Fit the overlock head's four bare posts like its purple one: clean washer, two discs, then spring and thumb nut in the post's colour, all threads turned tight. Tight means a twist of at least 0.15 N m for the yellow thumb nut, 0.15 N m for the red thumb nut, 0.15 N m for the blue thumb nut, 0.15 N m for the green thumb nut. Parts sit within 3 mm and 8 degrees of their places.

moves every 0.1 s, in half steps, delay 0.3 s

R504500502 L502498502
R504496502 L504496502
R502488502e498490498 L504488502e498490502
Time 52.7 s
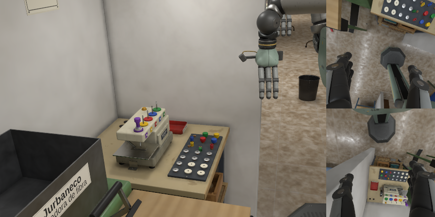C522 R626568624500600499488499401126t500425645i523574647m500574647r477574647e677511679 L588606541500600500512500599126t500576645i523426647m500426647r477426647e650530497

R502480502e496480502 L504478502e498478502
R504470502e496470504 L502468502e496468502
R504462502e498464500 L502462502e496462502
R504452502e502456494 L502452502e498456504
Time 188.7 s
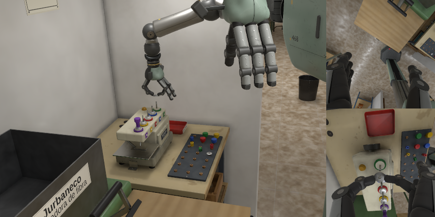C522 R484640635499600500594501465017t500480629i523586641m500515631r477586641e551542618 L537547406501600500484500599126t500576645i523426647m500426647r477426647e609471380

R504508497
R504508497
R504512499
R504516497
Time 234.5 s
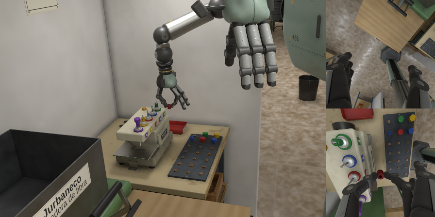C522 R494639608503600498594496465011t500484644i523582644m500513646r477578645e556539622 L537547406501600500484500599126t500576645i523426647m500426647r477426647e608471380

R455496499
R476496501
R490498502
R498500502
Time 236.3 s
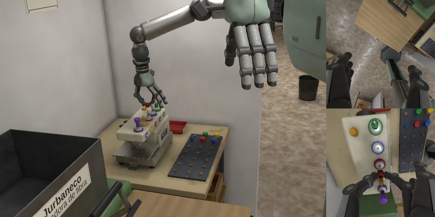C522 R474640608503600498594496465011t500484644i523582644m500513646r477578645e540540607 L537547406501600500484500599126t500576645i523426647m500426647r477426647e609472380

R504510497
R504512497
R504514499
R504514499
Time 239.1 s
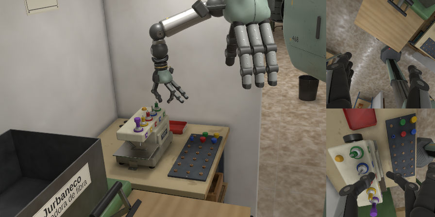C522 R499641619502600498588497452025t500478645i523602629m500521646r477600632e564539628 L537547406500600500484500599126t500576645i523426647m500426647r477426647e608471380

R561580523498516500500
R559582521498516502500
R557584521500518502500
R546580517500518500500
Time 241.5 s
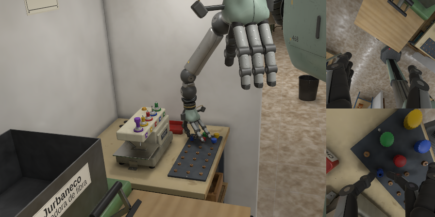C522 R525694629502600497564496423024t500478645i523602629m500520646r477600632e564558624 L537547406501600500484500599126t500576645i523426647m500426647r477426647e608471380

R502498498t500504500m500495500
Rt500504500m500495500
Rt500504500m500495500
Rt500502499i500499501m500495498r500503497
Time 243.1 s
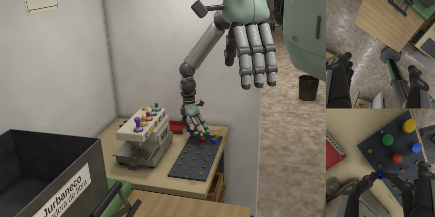C522 R523681629502600497571497430010t500484644i523588640m500512646r477585642e569551629 L537547406501600500484500599126t500576645i523426647m500426647r477426647e608471380

R451400491502484498500
R449400492502484498500i500501499r500497501
R447404490500482500500i500501499
R441410489500482500500i500500499r500498501e464472483
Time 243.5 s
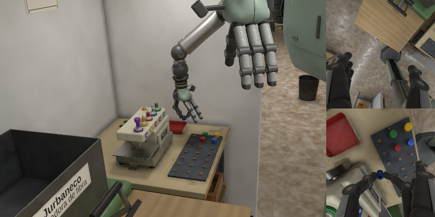C522 R513660628502600498580497439010t500484644i523583644m500512646r477582644e571544631 L537547406501600500484500599126t500576645i523426647m500426647r477426647e608471380

R430420485500484500500
R417436484500484500500i500497501r500498501
R413464482502484498500i500495502
R417480482502482500500
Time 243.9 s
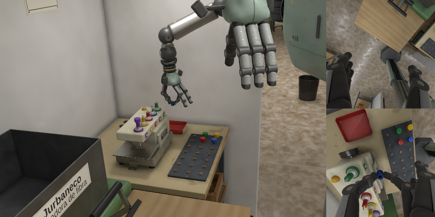C522 R499640625502600498587497451010t500484644i523582643m500512646r477580645e564538627 L537547406501600500484500599126t500576645i523426647m500426647r477426647e608471380

R442494487500482500500
R466498494500486500500
R483498497
R493498497
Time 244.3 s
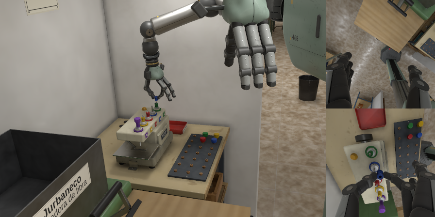C522 R482636622504600498593496462010t500484644i523578645m500512646r477578645e548538616 L536548406501600500484500599126t500576645i523426647m500426647r477426647e608471380

hold
R502498498500500502500
R502498498
hold
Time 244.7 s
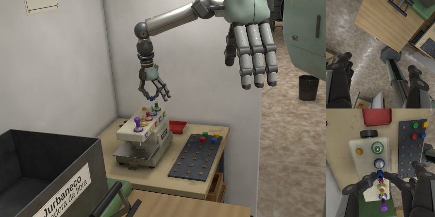C522 R479636622504600498594496465010t500484644i523578645m500512646r477578645e545538612 L537547406500600500484500599126t500576645i523426647m500426647r477426647e609471379

hold
hold
hold
hold
hold
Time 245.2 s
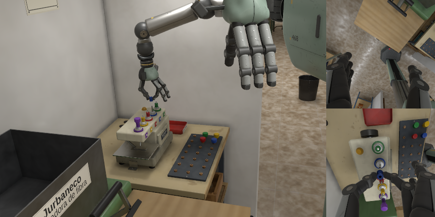C522 R479636622503600498594497465010t500484644i523578645m500512646r477578645e545538613 L537547406501600500484500599126t500576645i523426647m500426647r477426647e608471380

R504514497
R504526497
R504524497
R504514497
R504510499
R504508499
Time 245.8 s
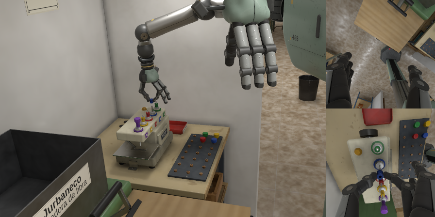C522 R479640622503600498594496465010t500484644i523578645m500512646r477578645e544540612 L537547406501600500484500599126t500576645i523426647m500426647r477426647e608471380

R504510497
R504512497
R504514499
R502514500
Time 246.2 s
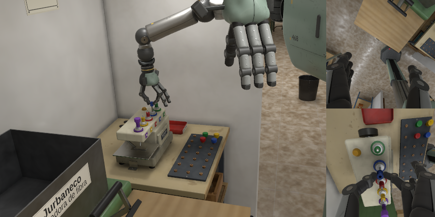C522 R479642622503600498594497465010t500484644i523578645m500512646r477578645e544542611 L537547406501600500484500599126t500576645i523426647m500426647r477426647e609471380

R502512498
R504512497t500508497m500489496
R504510497t500503499m500496499
R504506499t500499500m500501500
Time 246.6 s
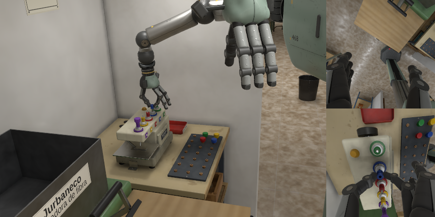C522 R479646622503600498594496465010t500484644i523578645m500512646r477578645e543544610 L537547406501600500484500599126t500576645i523426647m500426647r477426647e609471380

R504502499
R504502499t500499500m500500499
Rt500499500m500500499
Rt500497500m500503500
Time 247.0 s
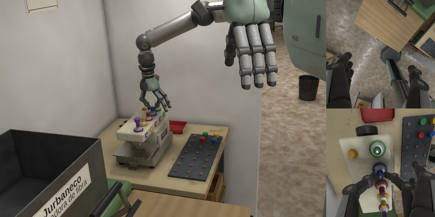C522 R479648622503600498594496465013t500483644i523578645m500514647r477578645e543545610 L537547406501600500484500599126t500576645i523426647m500426647r477426647e609471380

Rt500494500i500508496m500507500r500508496
Rt500494500i500516491r500514492
Rt500497500r500514492
R502494498i500513492r500513491
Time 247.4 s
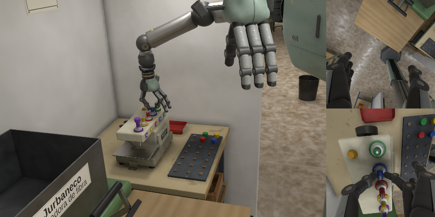C522 R479649622503600498594497465016t500481644i523578645m500515646r477578645e543545610 L537547406501600500484500599126t500576645i523426647m500426647r477426647e609471380

R502480498t500496500i500510493m500505500r500512492
R504464497t500495500i500508494m500505500r500510493
R512446500i500507495r500507494
R527436501500498500500
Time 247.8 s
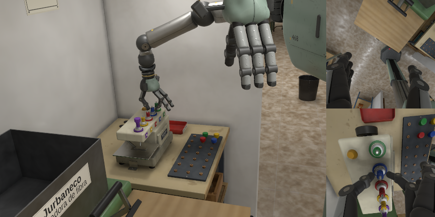C522 R479648622503600498594497465026t500477645i523594636m500521646r477593636e543544610 L537547406501600500484500599126t500576645i523426647m500426647r477426647e609471380

R561452509500492500500r500502498
R592482515500484500500
R609508517500480500500
R609526515500480500500
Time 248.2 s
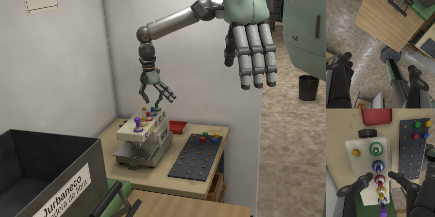C522 R483637622503600499594497466035t500472645i523602630m500525646r477601630e551538619 L537547406501600500484500599126t500576645i523426647m500426647r477426647e609471380

R600540513500480500500
R594548510498480500500
R594556510498480500500
R592558511500480500500
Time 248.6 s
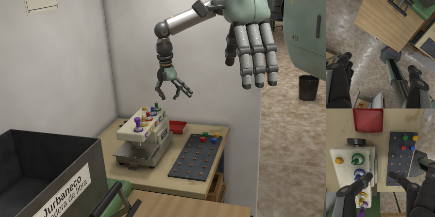C522 R505641626502600500598498480036t500472645i523602629m500526646r477603629e571538631 L537547406501600500484500599126t500576645i523426647m500426647r477426647e608471380

R594560512500478500500
R592558513500480500500
R592558513500480500500
R592562511498480502500
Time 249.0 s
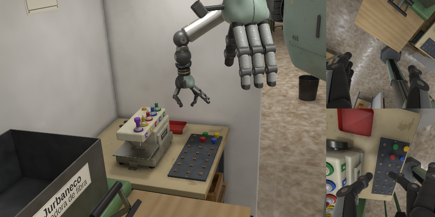C522 R525653629503600500600497496036t500472645i523602629m500526646r477603629e585540636 L537547406501600500484500599126t500576645i523426647m500426647r477426647e608471380

R590564511498480502500
R583566510500480500500
R562564506500480500500
R535558503500480502500
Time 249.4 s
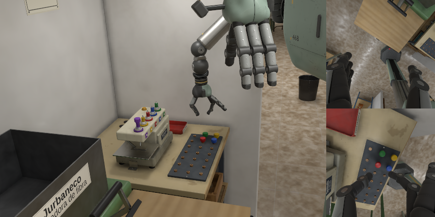C522 R545667632502600500599498511036t500472645i523602629m500526646r477603629e593540638 L537547406501600500484500599126t500576645i523426647m500426647r477426647e608471380

R516542501500480502500
R508528498500480500500
R502516498
R504508497
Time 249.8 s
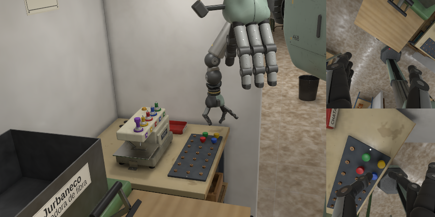C522 R556681633502600500596498527036t500472645i523602629m500526646r477603629e589543637 L537547406501600500484500599126t500576645i523426647m500426647r477426647e608471380

R502502498
hold
hold
hold
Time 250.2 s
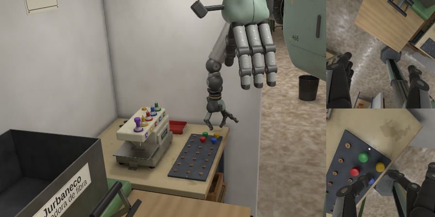C522 R556685633502600500594498533036t500472645i523602629m500526646r477603629e587544636 L537547406501600500484500599126t500576645i523426647m500426647r477426647e608471380

R502510500
R502524500
R504530499e480524492
R502528500e486524492
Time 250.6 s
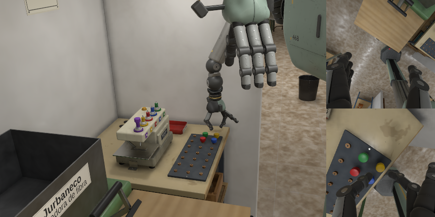C522 R556686633502600500594498533036t500472645i523602629m500526646r477603629e586545636 L537547406501600500484500599126t500576645i523426647m500426647r477426647e608471380

R504524499
R504518499t500501500m500499500
R502512498t500504500m500496500
R500506498
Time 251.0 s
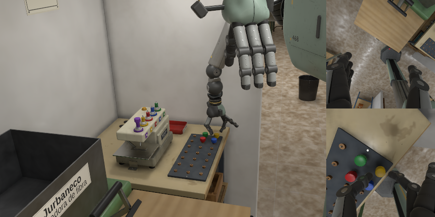C522 R556692634502600501594498533036t500472645i523602629m500526646r477603629e582550634 L537547406501600500484500599126t500576645i523426647m500426647r477426647e608471380

Rt500504500m500496500
Rt500504500m500496500
Rt500504500m500496500
Rt500504500m500496500
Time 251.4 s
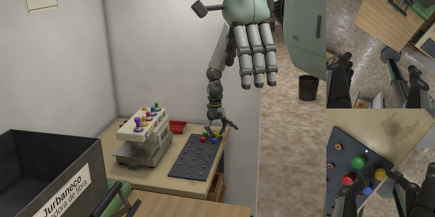C522 R556694633502600501594498533028t500476644i523602629m500522646r477603629e581551634 L537547406501600500484500599126t500576645i523426647m500426647r477426647e608471380

Rt500504500m500496500
Rt500502500m500496499
Rt500508497i500496503m500487495r500495504
R504494499t500513495i500494505m500478491r500494505
R504490499t500515494i500494505m500478490r500494505
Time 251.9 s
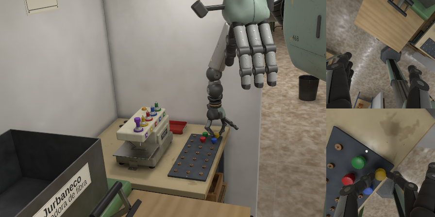C522 R556694633502600501594498533023t500479645i523602629m500519647r477603629e581551634 L537547406501600500484500599126t500576645i523426647m500426647r477426647e608471380

R502484498t500516494i500494505m500477490r500494505
R502478498i500494505m500478491r500494505
R500466498i500493505r500493505
R497456496i500493505r500493504
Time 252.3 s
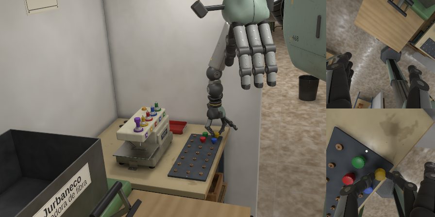C522 R556693633502600501594498533020t500479644i523596634m500517646r477596634e582550634 L537547406501600500484500599126t500576645i523426647m500426647r477426647e608471380

R478442490r500493504
R455430480i500495503r500493504
R437428469i500497502m500477490r500493504
R424432464500498500500r500493504
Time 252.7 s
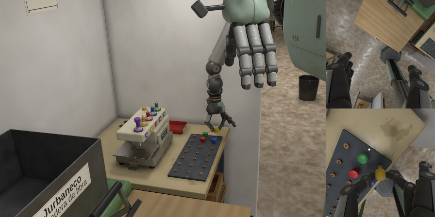C522 R554683633501600501594498533020t500480644i523589640m500518646r477588640e587545636 L537547406501600500484500599126t500576645i523426647m500426647r477426647e608471380

R417432461i500498501r500494503
R419434463
R421434462
R421434462
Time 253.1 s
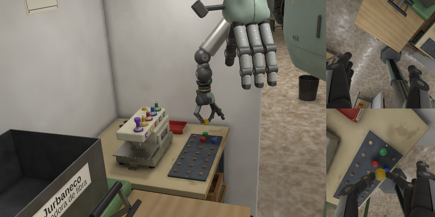C522 R538668625501600501594499534020t500480644i523586642m500518646r477581644e586542636 L537547406501600500484500599126t500576645i523426647m500426647r477426647e608471380

R419432461i500498501r500499500
R421432462
R419432461e438496475
R421436460e433490470
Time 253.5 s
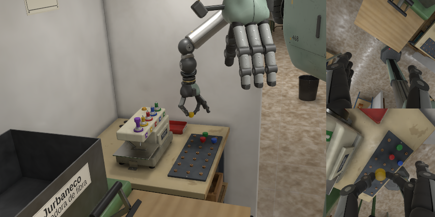C522 R520654618501600500594499534020t500480644i523584643m500518646r477579645e579542634 L537547406501600500484500599126t500576645i523426647m500426647r477426647e608471380

R417440459
R415446460
R410456456i500498501e414492445
R407468453e407476432
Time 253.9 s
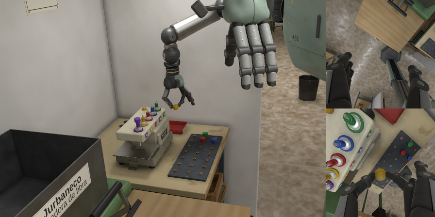C522 R502640609501600500594499534020t500480644i523583643m500518646r477578645e565541628 L537547406501600500484500599126t500576645i523426647m500426647r477426647e608471380

R410480454e410470424
R413488460502500502500e415478419
R435496470e436492431
R461498479e460500453
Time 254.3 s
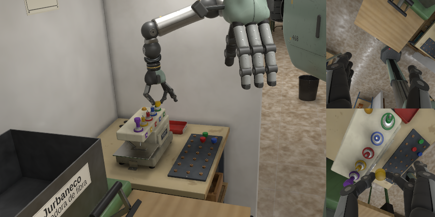C522 R481633600502600500594498534020t500480644i523581644m500518646r477578645e547537614 L537547406501600500484500599126t500576645i523426647m500426647r477426647e608471380

R480498490e476508470
R491498496e484508481
R498498498
hold
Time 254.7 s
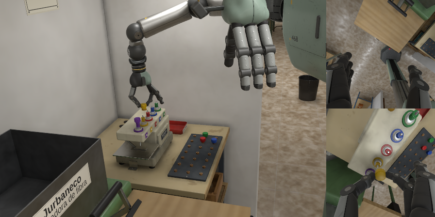C522 R470633595502600501594498534020t500480644i523581644m500518646r477578645e537536604 L537547405501600500484500599126t500576645i523426647m500426647r477426647e609471380

hold
R502500498
hold
hold
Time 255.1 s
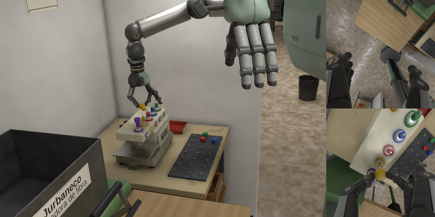C522 R469633595502600501594498534020t500480644i523581644m500518646r477578645e537536603 L537547406501600500484500599126t500576645i523426647m500426647r477426647e609471380

hold
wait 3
R504508499
R504520499
R504526499
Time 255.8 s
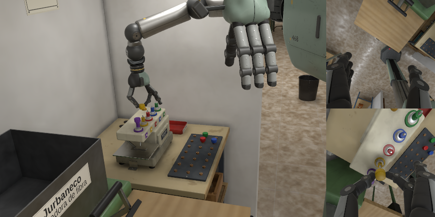C522 R469633595501600501594498534020t500480644i523581644m500518646r477578645e537536603 L537547406501600500484500599126t500576645i523426647m500426647r477426647e609471380

R502524498
R502518498
R504512499
R504508499
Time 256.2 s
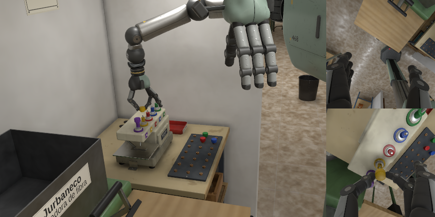C522 R469638595502600501594498534020t500480644i523581644m500518646r477578645e536539602 L537547406501600500484500599126t500576645i523426647m500426647r477426647e609471380

R504508499
R504508497
R504506497
hold
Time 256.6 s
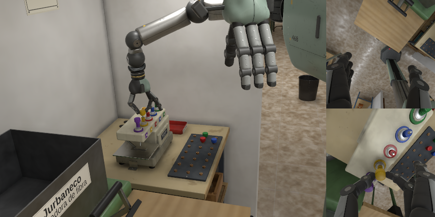C522 R469641595502600501594498534020t500480644i523581644m500518646r477578645e536541601 L537547406501600500484500599126t500576645i523426647m500426647r477426647e609471380

R504498499
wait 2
R504498499500528500500
R504498499500560500500
R504500499500584502500
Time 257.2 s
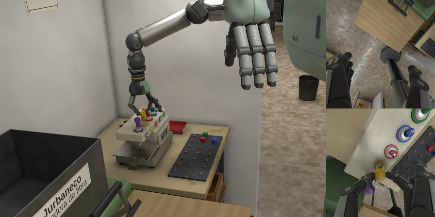C522 R469642595501600501594498534020t500480644i523581644m500517646r477578645e536541601 L537547406501600500484500599126t500576645i523426647m500426647r477426647e609471380

R504500499500600502500
R504498499500608500500
R504500499500608500500
R504500497500610500500e500510498
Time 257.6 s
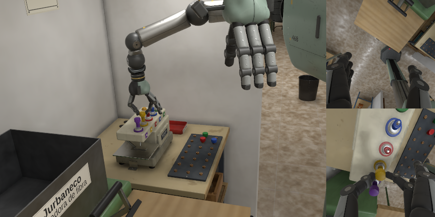C522 R469642595501600500599499485020t500480644i523581644m500517646r477578645e537544602 L537547406501600500484500599126t500576645i523426647m500426647r477426647e609471380

R504498499500610500500e502502500
R504500499500608502500
R504500499500610502500e501506504
R504500499500610500500
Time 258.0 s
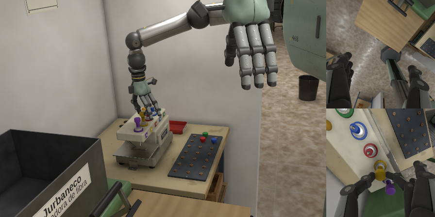C522 R469642595501600498556498418020t500480644i523581644m500517646r477578645e537546603 L537547406501600500484500599126t500576645i523426647m500426647r477426647e609471380

R502500500500608500500e497508496
R502500500500608500500e497502496
R504500499500610500500
R504500499500612500500
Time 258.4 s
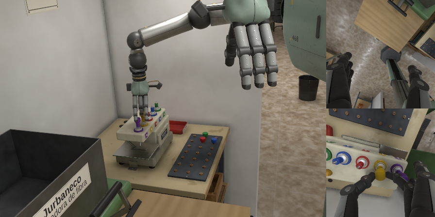C522 R469642594499600498477498403020t500480644i523581644m500517646r477578645e539547604 L537547406501600500484500599126t500576645i523426647m500426647r477426647e609471380

R504500499500610500500e497508496
R504500499500610500500
R504500499500608500500
R504500499500610500500
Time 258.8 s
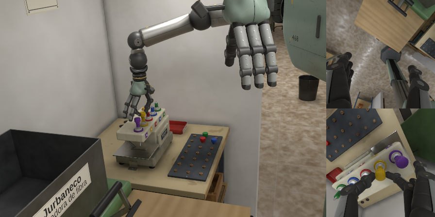C522 R469642594498600499413497451020t500480644i523581644m500517646r477578645e540549605 L537547406501600500484500599126t500576645i523426647m500426647r477426647e609471380

R504500499500610500500
R504500499500610500500
R506500499500602500500t500512496m500483494
R506500499500580498500t500504499m500494498
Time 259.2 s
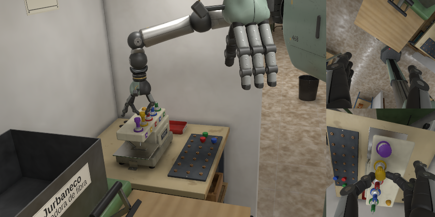C522 R469642595497600500405497531020t500480644i523581644m500517646r477578645e540552605 L537547406501600500484500599126t500576645i523426647m500426647r477426647e609471380

R506500499500546498500t500499500m500500501
R504500499500492500500m500500499
R504500499500442500500t500499500m500500499
R504498499500412500500t500499500e496486499
